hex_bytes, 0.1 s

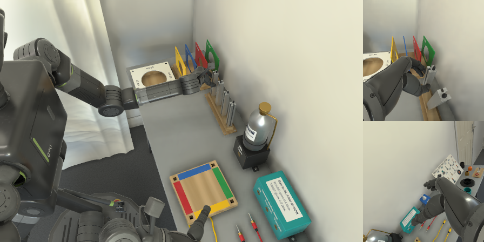R 91 659 208, 64 48 60, 69 -1 -73, 96, tips 15 -12 123, 21 106 124, 4 106 125, -13 107 122, -28 104 102. L 128 1012 961, 63 74 21, 32 0 -95, 29, tips 15 -25 124, 24 -69 125, 6 -68 126, -10 -40 66, -21 -39 59. Base. Camera 1130, 0 80 59, 100 0 0

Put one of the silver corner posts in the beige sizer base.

8008008008008008000008008008008008008008008008008008008008008008007FF7FF829800800800CA38017F280080080F800800814805800800800800800800800800800
